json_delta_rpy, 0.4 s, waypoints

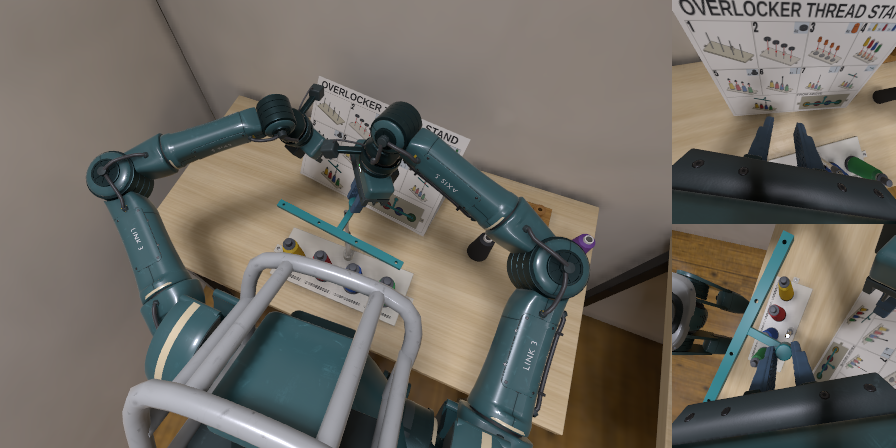R 401 90 324, -18 25 -95, 83 56 -1, 21. L 528 220 271, 43 -19 -88, -41 -91 0, 29. Base. Camera 70 -53 963, 38 22 -90, 41 -91 -5

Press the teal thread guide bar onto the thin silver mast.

{"right": {"position": {"x": -0.5, "y": 19.6, "z": -10.6}, "rotation": {"roll": -0.1, "pitch": -0.4, "yaw": 6.2}, "grip": 0.00}, "left": {"position": {"x": -0.1, "y": -0.2, "z": 0.1}}, "base": {"forward": 0.0, "left": 0.1, "turn_left": 0.0}}
